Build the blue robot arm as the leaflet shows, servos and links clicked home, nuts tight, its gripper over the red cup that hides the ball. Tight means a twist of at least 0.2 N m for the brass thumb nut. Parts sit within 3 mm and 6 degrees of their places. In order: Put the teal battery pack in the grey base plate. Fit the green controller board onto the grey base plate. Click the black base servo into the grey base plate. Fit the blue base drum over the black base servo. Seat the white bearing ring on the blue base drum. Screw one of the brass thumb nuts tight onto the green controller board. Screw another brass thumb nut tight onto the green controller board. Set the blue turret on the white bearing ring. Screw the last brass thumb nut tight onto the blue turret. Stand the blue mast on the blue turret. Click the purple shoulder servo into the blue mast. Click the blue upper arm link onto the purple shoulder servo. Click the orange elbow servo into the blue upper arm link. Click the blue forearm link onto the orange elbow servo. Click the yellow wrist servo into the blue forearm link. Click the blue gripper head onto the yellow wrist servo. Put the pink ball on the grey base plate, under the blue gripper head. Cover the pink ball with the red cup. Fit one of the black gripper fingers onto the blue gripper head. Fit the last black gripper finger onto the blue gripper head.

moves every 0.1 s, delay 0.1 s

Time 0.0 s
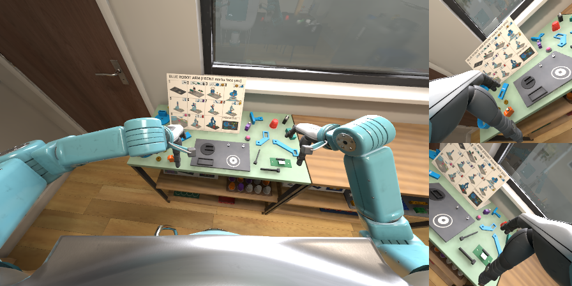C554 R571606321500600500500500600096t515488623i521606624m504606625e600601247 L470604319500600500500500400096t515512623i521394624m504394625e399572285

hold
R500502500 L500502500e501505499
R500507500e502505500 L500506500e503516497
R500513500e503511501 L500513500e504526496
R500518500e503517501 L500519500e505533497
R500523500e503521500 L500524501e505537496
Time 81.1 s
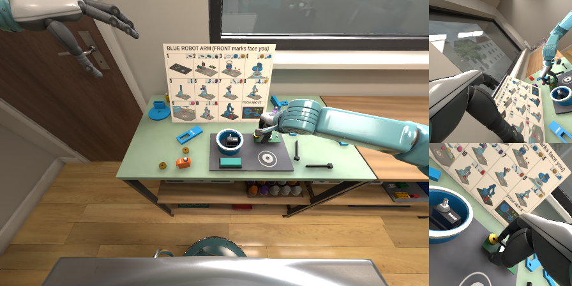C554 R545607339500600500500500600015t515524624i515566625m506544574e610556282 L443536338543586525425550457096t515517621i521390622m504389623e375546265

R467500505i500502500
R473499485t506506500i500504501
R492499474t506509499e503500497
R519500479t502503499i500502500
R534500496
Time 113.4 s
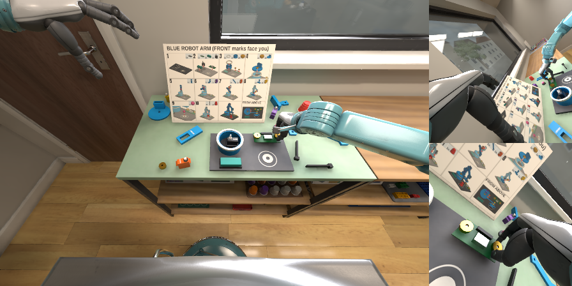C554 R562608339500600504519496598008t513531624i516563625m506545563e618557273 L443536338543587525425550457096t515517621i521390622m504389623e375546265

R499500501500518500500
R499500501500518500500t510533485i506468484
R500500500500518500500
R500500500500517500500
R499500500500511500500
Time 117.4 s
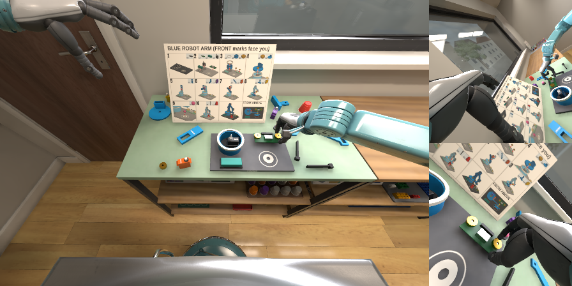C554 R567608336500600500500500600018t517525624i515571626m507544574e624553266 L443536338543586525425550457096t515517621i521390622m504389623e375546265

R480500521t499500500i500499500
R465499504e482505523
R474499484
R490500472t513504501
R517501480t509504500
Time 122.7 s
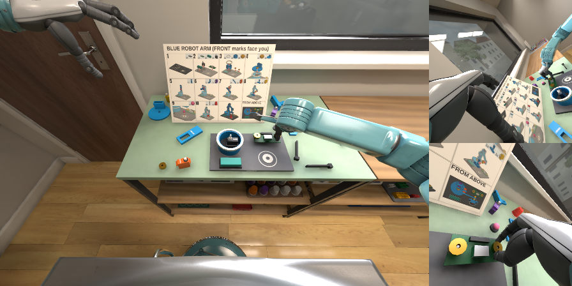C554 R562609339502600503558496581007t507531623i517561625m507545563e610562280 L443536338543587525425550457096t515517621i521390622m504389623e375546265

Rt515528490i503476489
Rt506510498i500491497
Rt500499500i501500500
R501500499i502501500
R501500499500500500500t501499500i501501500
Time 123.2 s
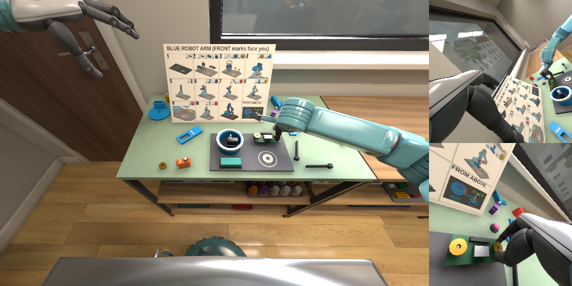C554 R562609339502600503558496581010t506529623i517563625m507545563e610562280 L443536338543587525425550457096t515517621i521390622m504389623e375546265

R501500499500496500500t501498500i501502500
R501500499500492500500t502494500i500505500m500499502
R501500499500490500500t506494501i499507500m500499505e509493494
R500500499500490500500t506497501i498504500m500500506
R500499500500494501500t505500500i498501500m499500506
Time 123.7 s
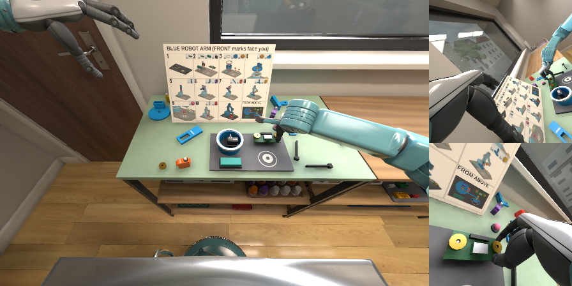C554 R562609339502600503549496587018t510523624i517570625m507544566e613560278 L443536338543586525425550457096t515517621i521390622m504389623e375546265

R500500500t503501500m499500506
Rt502501500m500499505
hold
R500500500500498500500t501500500
R500500500500487500500
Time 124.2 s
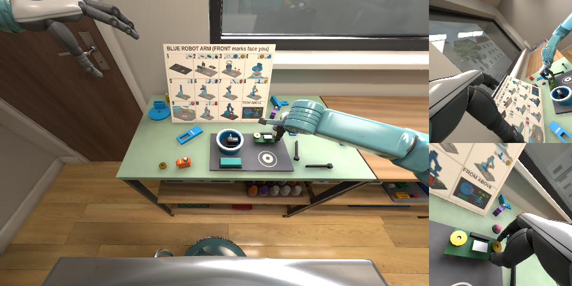C554 R562609339501600503545497589017t514524624i515570625m507543574e614559277 L443536338543587525425550457096t515517621i521390622m504389623e375546265

R500500500500474500500
R500500500500468500500
R500500500500467500500
R500500500500467500500
R501500500500468501500
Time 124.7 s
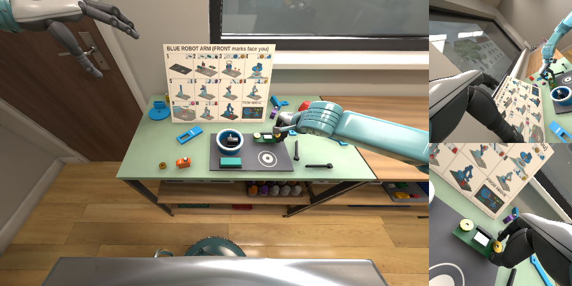C554 R562609339500600503498497600017t515524624i515570625m507543574e622555268 L443536338543586525425550457096t515517621i521390622m504389623e375546265

R501500500500468501500e510487489
R500500500500469501500
R500499501501480500500
hold
hold
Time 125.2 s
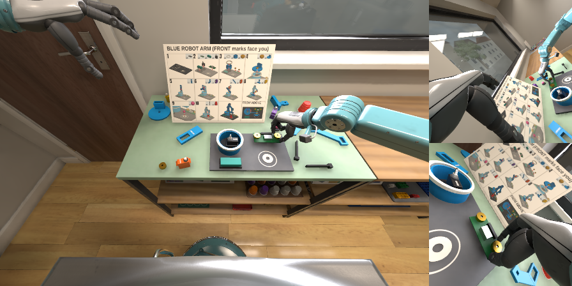C554 R562609339499600503453496588017t515524624i515570625m507543574e625551265 L443536338543587525425550457096t515517621i521390622m504389623e375546265

hold
Rt500504500i500495500
hold
Rt500504500i500495500
Rt500504500i500495500
Rt500499500i500495500
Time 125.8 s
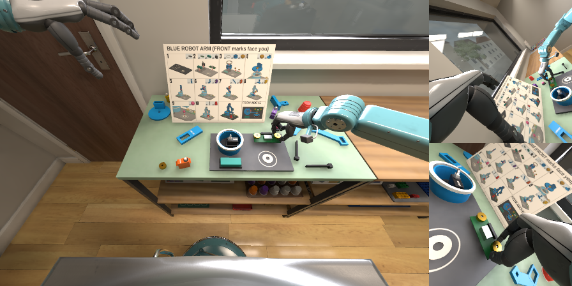C554 R562609339499600503453496588011t515528624i515565626m507543574e625551265 L443536338543587525425550457096t515517621i521390622m504389623e375546265

Rt501506499i501493498
Rt502520494i503481493m500500497
Rt504532487i506470486
Rt504534485i506468484m500500497
Rt504535485i506467483m500500497
Ri507467483m500500497
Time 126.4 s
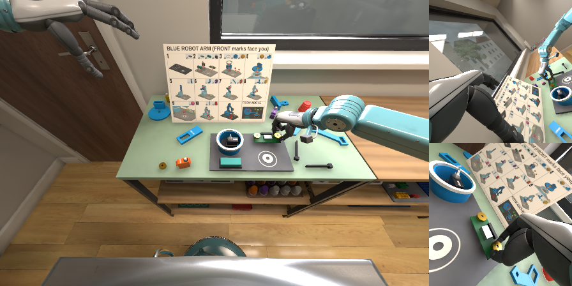C554 R562609339499600503453496588007t515530624i516562625m507544571e625551265 L443536338543587525425550457096t515517621i521390622m504389623e375546265

Rm500500497
Rm500500497
R500500500500504500500
R500500500500510500500m500500497
R500500500500515500500
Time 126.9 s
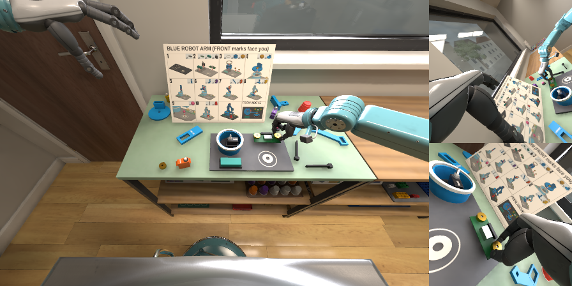C554 R562609339499600503457496590008t514530624i515562625m507544566e625552265 L443536338543587525425550457096t515517621i521390622m504389623e375546265

R500500500500517500500
R500499500500517500500t508534485m500501498
R501499500500517500500
R501499500500517500500
R501499500500518500500t512534485i506467484
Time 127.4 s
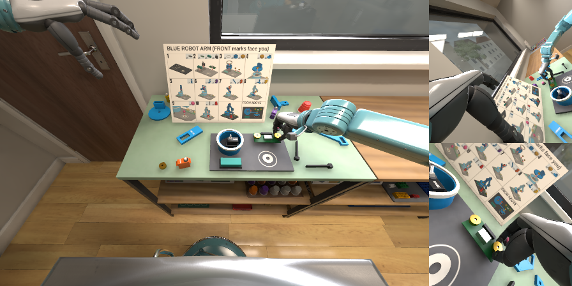C554 R562609339499600503485497599008t508530623i516562625m507545563e623555267 L443536338543587525425550457096t515517621i521390622m504389623e375546265

R501499500500518500500
R501499500500518499500t516534485
R501499500500517499500e492502511
R501499500500517499500t519534485
R502499499500514500500
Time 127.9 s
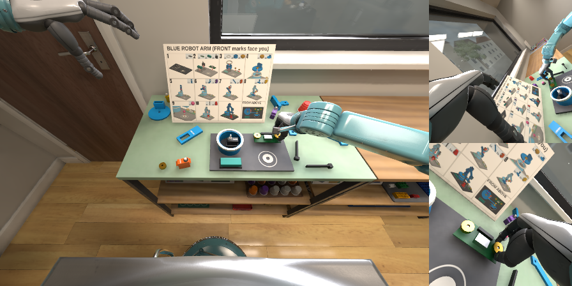C554 R561609339500600504516496599006t504531623i518560625m507545563e619557272 L443536338543587525425550457096t515517621i521390622m504389623e375546265

R502499499500508500500t522535484i504469484
hold
Rt523535484
hold
Rt514519495i501483494
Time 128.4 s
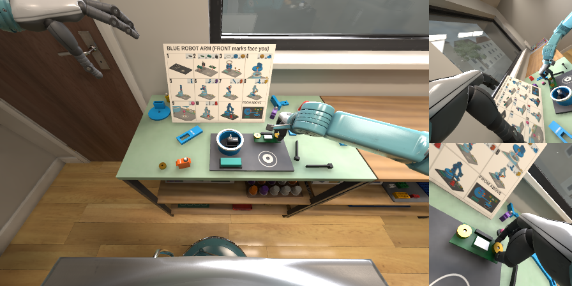C554 R561609339500600504525496597006t504531623i518560625m507545563e618558273 L443536338543586525425550457096t515517621i521390622m504389623e375546265

R501499499499502499500t499500500i500499500
Rt500499500i500501500
Rt501498500i500501500
R502500499499500500500t502498500i500502500
Rt501498500
Rt505494500i499506499m500499504
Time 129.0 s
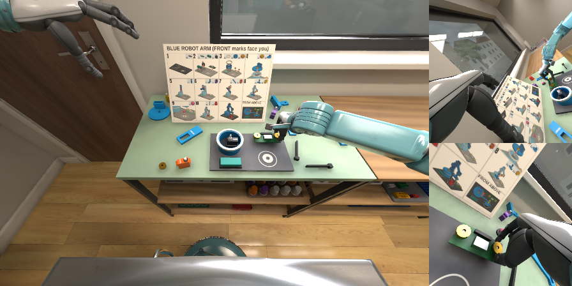C554 R562608339501600503526497597011t504528623i519565626m507545563e617558274 L443536338543587525425550457096t515517621i521390622m504389623e375546265

Rt507496501i497507499m500498507
Rt508497501m499498507
R500498500t506500501i498501500m499500506 L500503503499499500500
R500494500m500501504 L499509509497497500500
R500488500t503501500i500498500m500500502 L497518518494493501500
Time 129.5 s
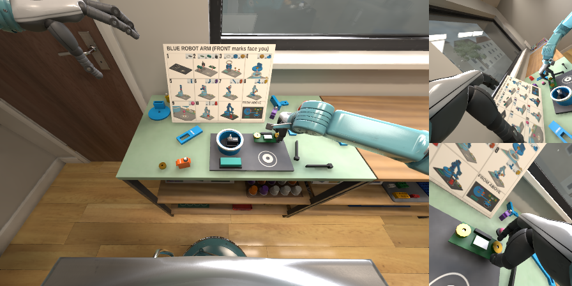C554 R562608339501600503526497597018t513524624i515571625m506543572e617557274 L443537339543587525425550456096t515517621i521390622m504389623e375546266

R500483500m500500502 L496529529491488501500
R500482500t501500500 L495534535489485502500e507502510
R501484500500499500500m500501501 L495533534489485502500
R502486499 L495529531490486502500
R503487499500499500500 L496527529490486503500
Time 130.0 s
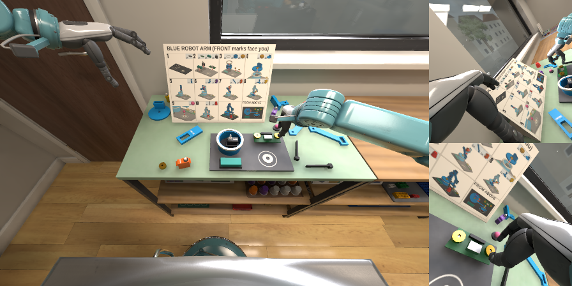C554 R562600339501600503525497597017t515524624i516570625m506543574e618554274 L441553354536592517437538432096t515517621i521390622m504389623e380548272

R503491500 L497520523492489503500
R502495500 L498510512
hold
hold
hold
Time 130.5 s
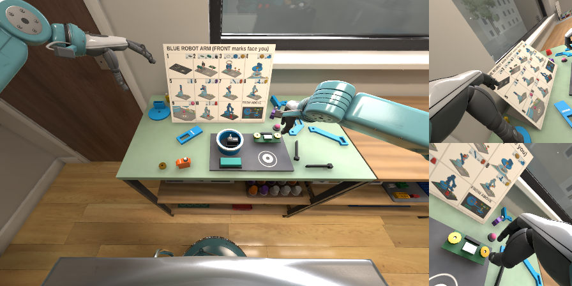C554 R563596338501600503524497597017t515524624i516570625m506544574e619553273 L439560361532594513445530422096t515517621i521390622m504389623e383548276

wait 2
Li500501500
Lt500498501i501502501m501501501
Lt500497502i502503502m502503502
Lt500496502i502504502m502504502
Li502503502
hold
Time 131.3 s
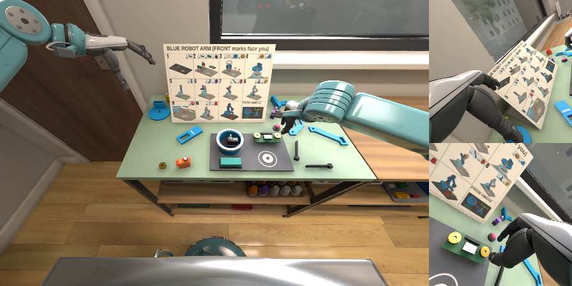C554 R563596338501600503524497597017t515524624i516570625m506544574e619553273 L439560361532594513445530422096t515513623i523394624m506393625e383548276

hold
hold
R504497500500498500500 L498511512495493502500t500494501i500504501m500502500
R509493500500496500500 L496523524491487505500t500488501i500510501m500508500
R514490500499495500500 L496533532489483507500t500484501i500514500m500513500
R516489499499494500500 L495539534490479509500t500486501i500512500m500513501
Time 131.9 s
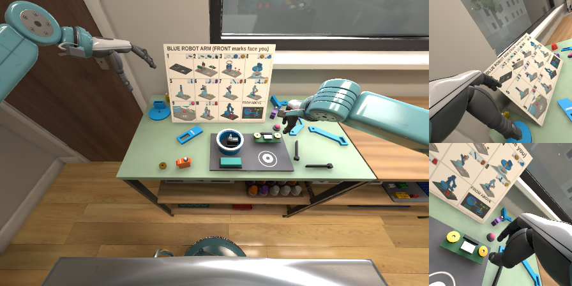C554 R565595338501600503521497598017t515524624i516570625m506544574e622551271 L438566367526596509453520414088t515504624i524402626m506399625e388548282

R517488499499494500500 L494545535491476511500t500487500i500511500m500513500
R517488499499493500500 L495550535493475512500t500490500i500506500m500512500
R519487500499493501500 L496552534495476512500t500497500i500505500m500510500
R519486500499493501500 L496549530497478511500t500497500i500505500m500505500
R518487499499493500500 L497539520498484508500t500497500i500503500m500501500
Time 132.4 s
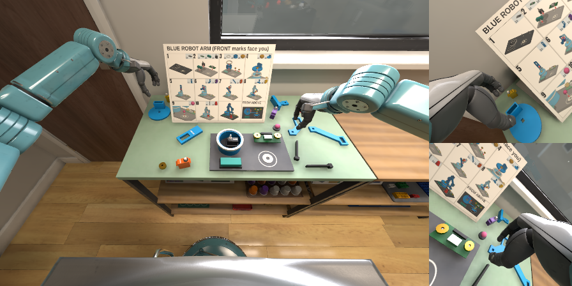C554 R575588338500600501509499600017t515524624i516570625m506544574e627546262 L434591385506600500491501400057t515489624i524416625m506418625e406551294

R515488499499494500500 L499529510500492505500t500485499i499507500m500505499
R511492499500496500500 L499520503501497502500t500499500i500501500m500501500e506504503
R507495499500497500500 L500514501
L500507501
hold
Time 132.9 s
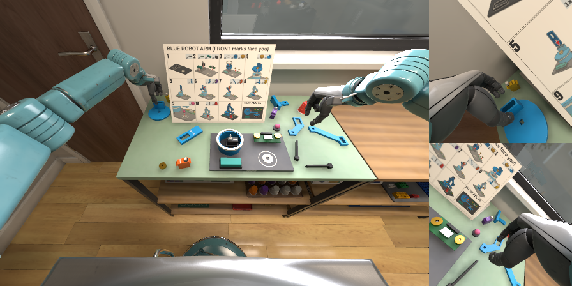C554 R581584337500600500500500600017t515524624i516570625m506544574e630544258 L433603389500600500503500400050t515485624i524420625m506420625e411554296

hold
Lt500501500
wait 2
L498504500t500495500i500505500m500505500
L497508500499499501500
L497511500i500505500m500505500
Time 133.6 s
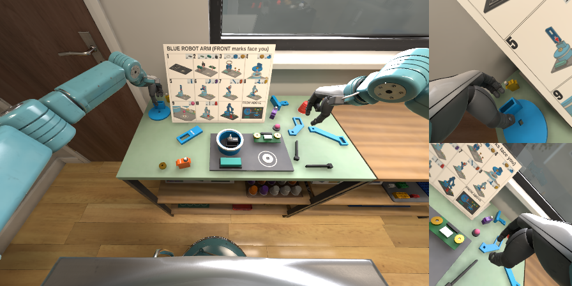C554 R581584338500600500500500600017t515524624i516570625m506544574e629544258 L433605389500600500503500400047t515484624i524422625m506422625e411554296

L500512501t500496500i500505500m500505500
L500510500t500496500i500505500m500505500
L500507500t500496500i500505500m500505500
L500503500t500496500i500505500m500505500
Lt500496500i500505500m500505500
